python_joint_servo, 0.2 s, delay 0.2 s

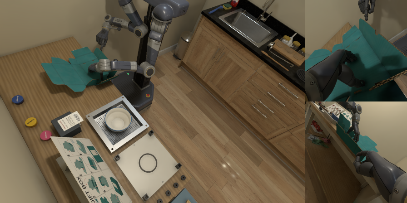R joints 67 -39 1 115 63 -97 -109, 260 -169 785, 38 28 -88, 71 52 47, 0, tips 32 79 94, 29 110 121, 5 40 64, -10 38 59, -22 38 54. L joints 31 30 -51 83 58 -87 -66, 446 72 797, 1 -1 -100, -1 100 -1, 78, tips 14 -1 125, 21 -92 125, 4 -95 125, -13 -95 122, -28 -96 107. Torso joints 569. Base. Camera 866 847 1814, -49 -30 -82, -74 64 21
right.servo_j([1.172, -0.680, 0.026, 2.005, 1.096, -1.691, -1.905])
right.gripper.move(0.000)
right.move_thumb(0.032, 0.079, 0.094)
right.move_index(0.029, 0.110, 0.121)
right.move_middle(0.005, 0.040, 0.064)
right.move_ring(-0.010, 0.038, 0.059)
right.move_little(-0.022, 0.038, 0.054)
left.servo_j([0.546, 0.521, -0.883, 1.449, 1.006, -1.520, -1.157])
left.gripper.move(0.078)
left.move_thumb(0.014, -0.001, 0.125)
left.move_index(0.021, -0.092, 0.125)
left.move_middle(0.004, -0.095, 0.125)
left.move_ring(-0.013, -0.095, 0.122)
left.move_little(-0.028, -0.096, 0.107)
torso.move(0.569)
base.move(0.000, 0.000, 0.000)

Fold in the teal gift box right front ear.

right.servo_j([1.169, -0.557, -0.148, 1.970, 1.010, -1.618, -1.768])
right.move_thumb(0.032, 0.078, 0.094)
right.move_little(-0.022, 0.038, 0.055)
left.servo_j([0.549, 0.513, -0.884, 1.432, 1.006, -1.512, -1.173])
left.move_thumb(0.015, -0.001, 0.125)
left.move_index(0.021, -0.093, 0.125)
left.move_middle(0.004, -0.094, 0.125)
left.move_little(-0.028, -0.095, 0.107)
